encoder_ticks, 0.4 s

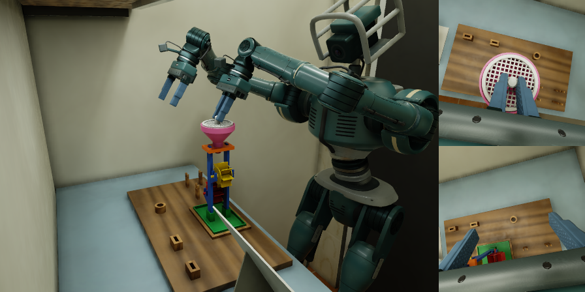R joints 113 52 -82 92 -98 95 47, 549 -295 394, 51 -6 -85, -14 -99 -1, 110. L joints 109 -6 -77 77 -103 97 73, 472 -125 361, 50 -7 -87, -15 -99 0, 14. Torso joints 428. Base. Camera 995 648 588, -53 -78 -32, -83 56 0
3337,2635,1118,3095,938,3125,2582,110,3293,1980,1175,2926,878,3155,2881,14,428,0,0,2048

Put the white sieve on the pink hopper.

3336,2634,1118,3095,938,3124,2582,110,3281,1984,1166,2940,873,3149,2893,0,428,0,0,2048
